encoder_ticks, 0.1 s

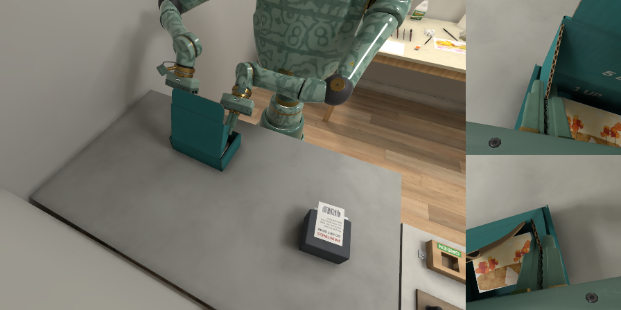R joints 59 55 -72 113 68 -85 86, 503 -263 165, 48 0 -87, -3 -100 -1, 2. L joints 57 -1 -91 87 38 -115 135, 485 -63 141, 80 9 -59, 13 -99 3, 2. Torso joints 417. Base. Camera 933 217 707, -52 -30 -80, -51 86 0
2723,2672,1231,3329,2822,1078,3028,2,2696,2034,1014,3043,2481,737,3584,2,417,0,0,2048

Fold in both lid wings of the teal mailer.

2637,2702,1224,3398,2606,1146,3136,0,2654,2004,953,2994,2364,711,3675,0,417,0,0,2048
